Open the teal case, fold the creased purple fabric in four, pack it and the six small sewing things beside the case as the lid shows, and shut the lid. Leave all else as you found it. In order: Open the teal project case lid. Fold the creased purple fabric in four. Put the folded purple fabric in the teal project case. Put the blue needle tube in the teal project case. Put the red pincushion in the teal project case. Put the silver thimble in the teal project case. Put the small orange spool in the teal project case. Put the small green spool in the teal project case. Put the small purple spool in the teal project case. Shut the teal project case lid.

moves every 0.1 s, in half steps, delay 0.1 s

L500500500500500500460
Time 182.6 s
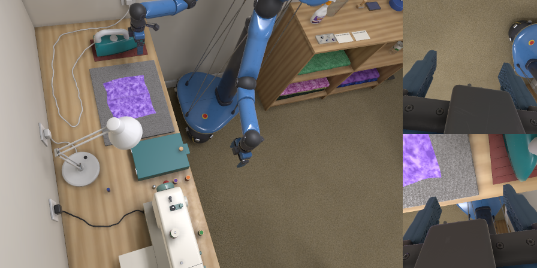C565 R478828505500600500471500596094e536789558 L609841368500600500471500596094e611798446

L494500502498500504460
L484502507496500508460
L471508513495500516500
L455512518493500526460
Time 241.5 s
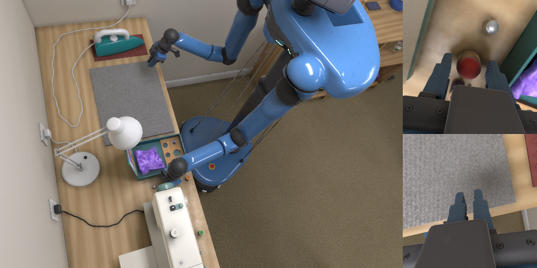C565 R495844490460591491478499597014e595813496 L527867335486599491446500584051e604810381

hold
L500498500500500500460
L500500500500500500490
L500500500500500500490
L500500500500500500490
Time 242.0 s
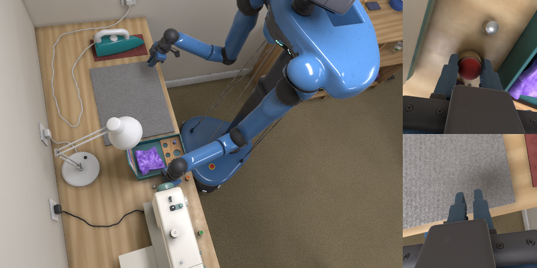C565 R495844490460591491478499597014e595813496 L527867335486599491446500584034e604810381

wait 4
L502484500
L502466500
L500446502
L500434508500502500500
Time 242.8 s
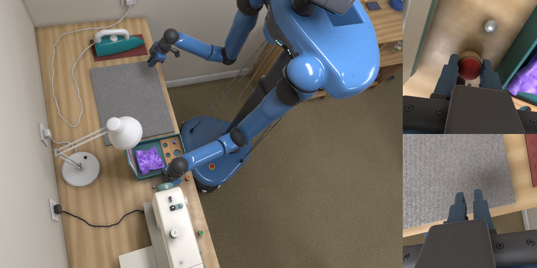C565 R495844490460591491478499597014e595813496 L527862335486599491446500584034e604810381

L510446534500506500500
L519466563500512500500
L522484585500516500500
L525496595502518498500
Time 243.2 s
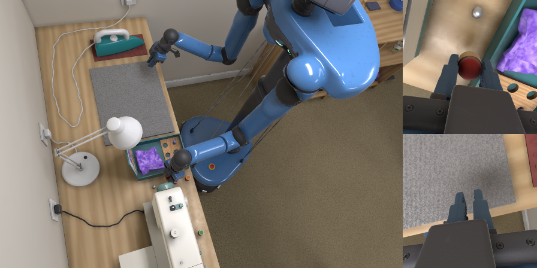C565 R495844489460591492478499597014e595813496 L530852344485598491451500587034e610811386

L527500595502518498500
L527500593502518500500
L524504589500516500500
L522508579500514500500
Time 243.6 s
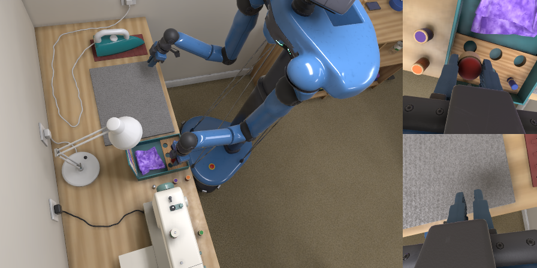C565 R495844490460591491478499597014e595813497 L535852365484599494463500593034e620813392

L515522555502510500500
L507538530502506500500
L503540512
L500532502
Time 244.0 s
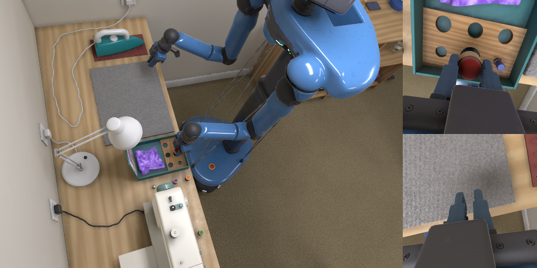C565 R495844490460591491478499597014e595813496 L538858376484599495469500595034e625813394

L500518500
hold
hold
hold
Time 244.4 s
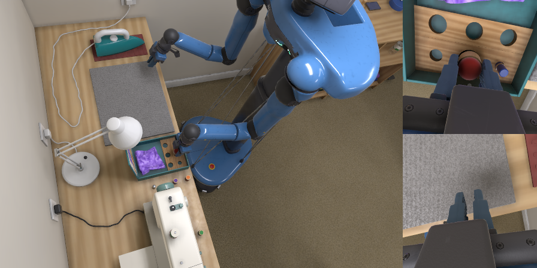C565 R495844490460591491478499597014e595813496 L538861376484599495469500595034e625813394

hold
L502502498
L502506498
L502508500
L502508500
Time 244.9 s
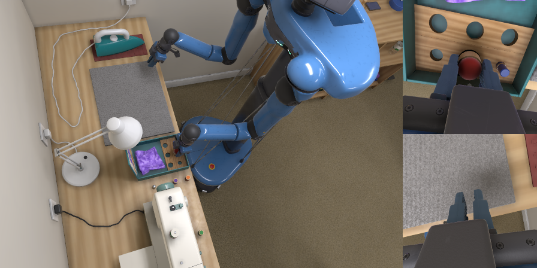C565 R495844490460591491478499597014e595813496 L538862375484599495469500595034e626813394

L502508500
L500508500
L500508500
L500510500
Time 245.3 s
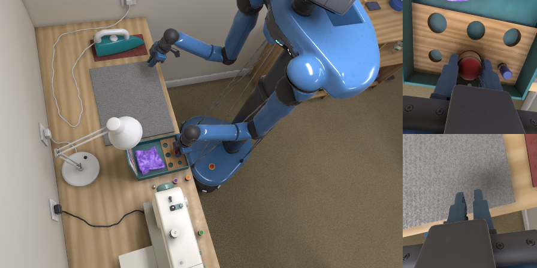C565 R495844490460591491478499597014e595813496 L539864375484599495469500595034e626813394

L500510500
L500508500
L500506500
hold
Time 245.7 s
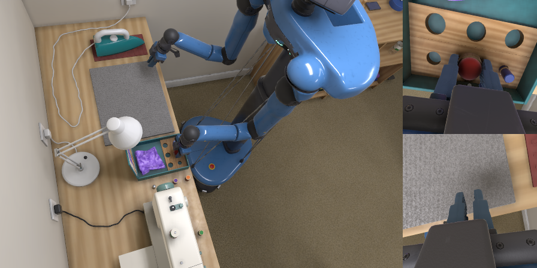C565 R495844490460591491478499597014e595813496 L539866375484599495469500595034e626813394

hold
L500502500500500500510
L500502500500500500509
hold
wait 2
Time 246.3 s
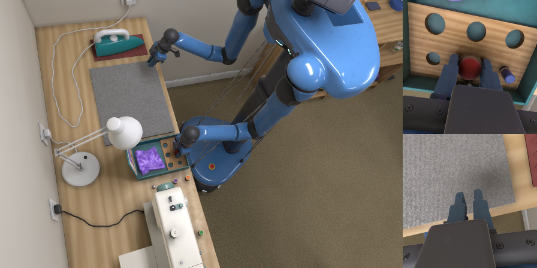C565 R495844490460591491478499597014e595813496 L539866375484599495469500595038e626813394

L500500500
L500494502
L500482502
L502466500
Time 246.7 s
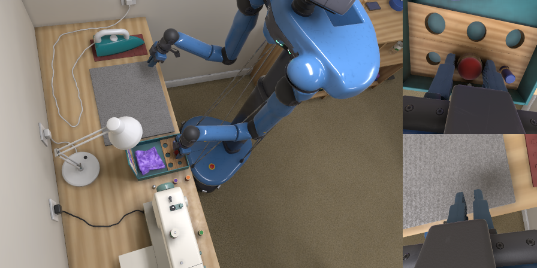C565 R495844490460591491478499597014e595813496 L539865376484599495469500595043e626813394

L502450496
L495450486500494500500
L484468469498482502500
L474486451498472504500
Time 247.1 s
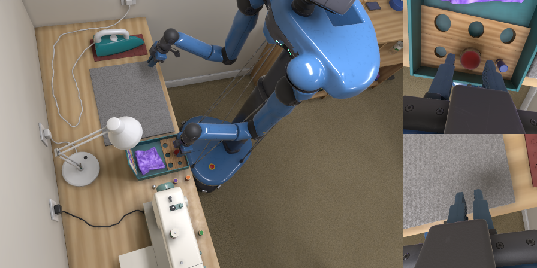C565 R495844490460591491478499597014e595813496 L538856373484598494466500594043e624813393

L465496442498468504500
L463500436496466502500
L463502436496466502500
L463502436496466504500
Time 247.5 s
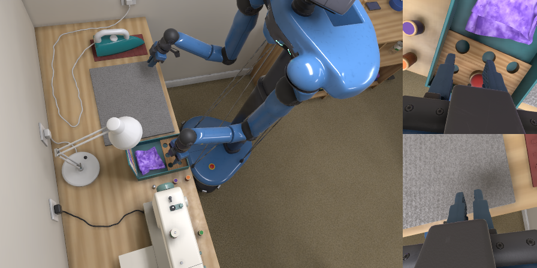C565 R495844490460591491478499597014e595813496 L531855360484598488444501583043e614812390

L463502436496466504500
L463500438496466504500
L465500438496466504500
L465500440496468504500
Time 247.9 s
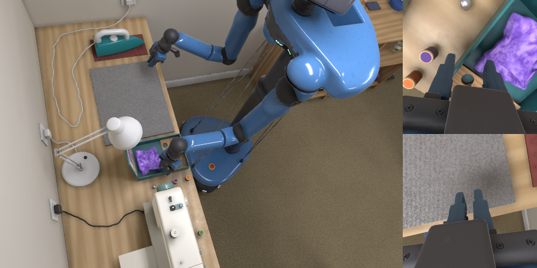C565 R495844490460591491478499597014e595813496 L522855346485597481424501565043e604810385

L467502444496470504500
L474500453496476504500
L484498469498484502500
L491498482498492502500
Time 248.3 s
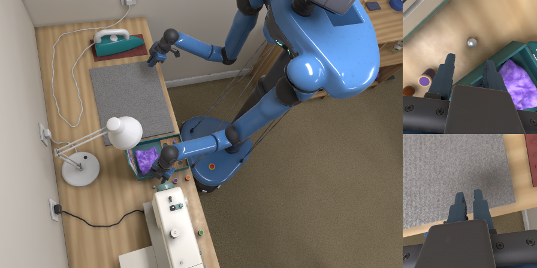C565 R495844490460591491478499597014e595813496 L516856335487596476412500548043e596807380

hold
L502500500500498500500
hold
hold
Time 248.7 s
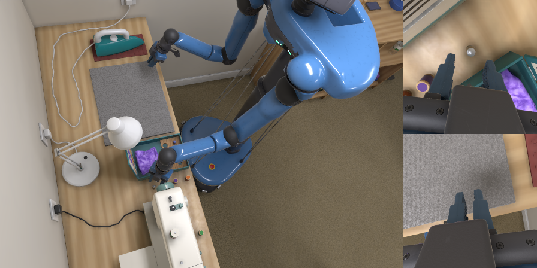C565 R495844490460591491478499597014e595813496 L515856333487596476411500545043e595807380

L496514498500502500492
L494528494500502498500
L494536492
L494540490
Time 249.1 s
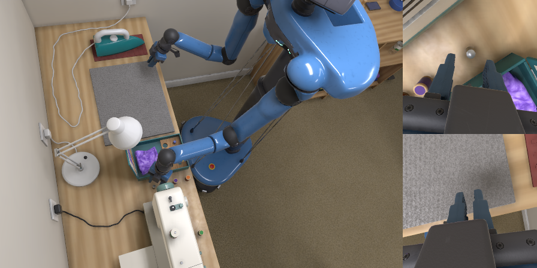C565 R495844490460591491478499597014e595813496 L514860332488596476411500546035e594806379

L496534492
L498522494
L500512496
hold
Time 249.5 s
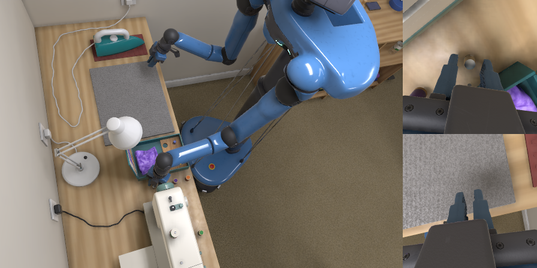C565 R495844490460591491478499597014e595813496 L513867331488596476411500546035e593805378

hold
hold
L500498502500500500465
hold
L500500500
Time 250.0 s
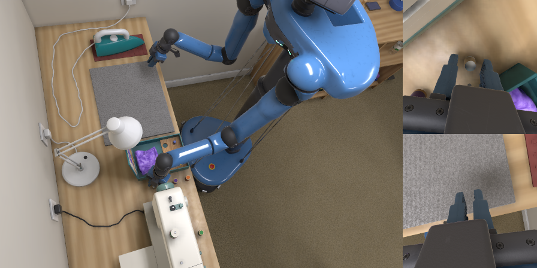C565 R495844490460591491478499597014e595813496 L513867331488596476411500546035e593805378

hold
hold
hold
hold
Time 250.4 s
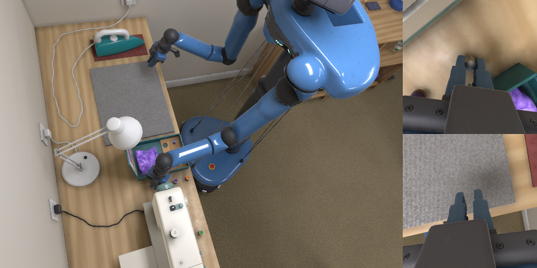C565 R495844490460591491478499597014e595813496 L513867331488596476411500546015e593805378

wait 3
L500484500
L500464500
L502444502
L506434506500502500500
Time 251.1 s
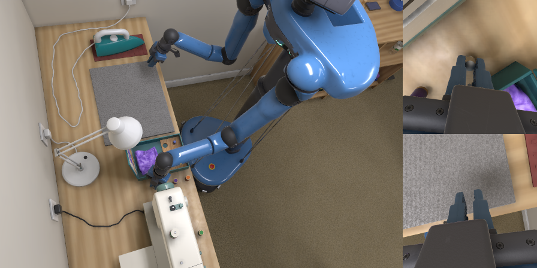C565 R495844490460591491478499597014e595813496 L513861331488596476411500546015e593806379

L517446517500512500500
L528468531500522500500
L538486542500530500500
L544496548500534500500
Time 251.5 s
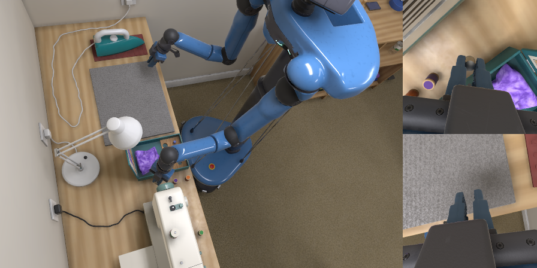C565 R495844490460591491478499597014e595813496 L518851336484596477417500556015e600809382

L547500550500534498500
L547502550500534498500
L544502548500536500500
L545500550502536500500
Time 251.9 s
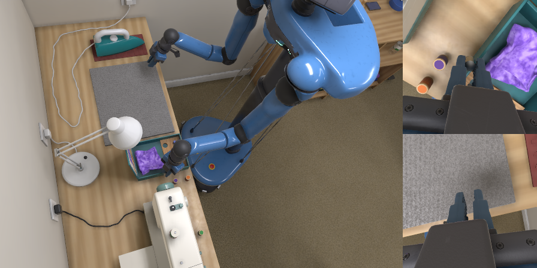C565 R495844490460591491478499597014e595813496 L528851347479596482435501576015e614812388

L545500550502534500500
L544500548500534500500
L542502546500532500500
L538508540500530500500
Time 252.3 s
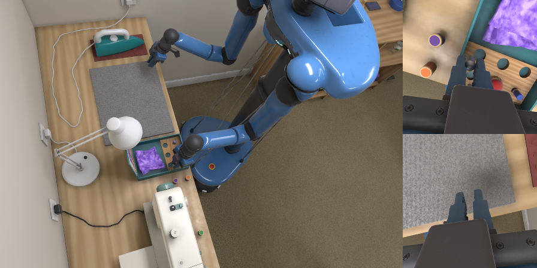C565 R495844490460591491478499597014e595813496 L538851358475596488458500591015e626813394

L527522527500520500500
L515536515502510500500
L504538508
L502532502
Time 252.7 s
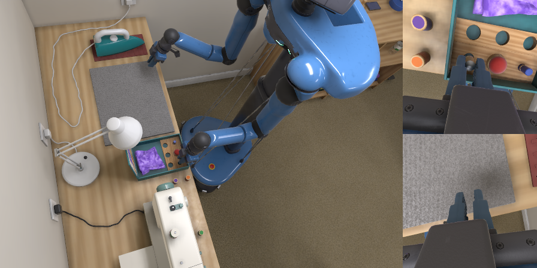C565 R495844490460591491478499597014e595813496 L543857363474596492470500595015e632813396

L500518500
L500506498
hold
hold
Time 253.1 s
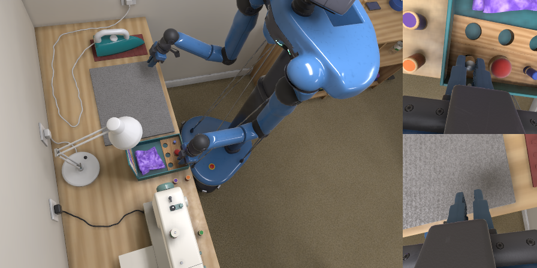C565 R495844490460591491478499597014e595813496 L543860363474596492470500595015e632813396

hold
L502502500
L504506500
L502510500
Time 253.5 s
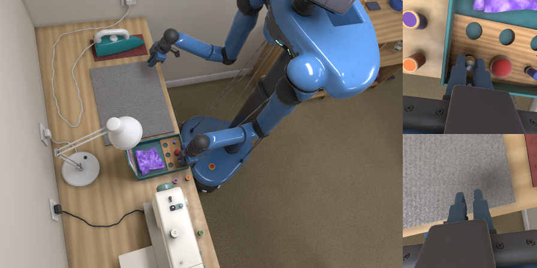C565 R495844490460591491478499597014e595813496 L543861363474596492470500595015e633813396

L500510500
L500508500
L500508500
L500508500
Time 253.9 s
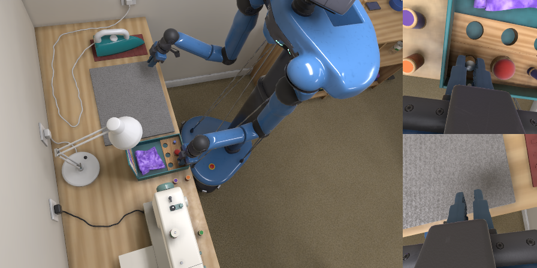C565 R495844490460591491478499597014e595813496 L543863363474596492470500595015e633813396

L502508500
L502510500
L500508500
L500504500
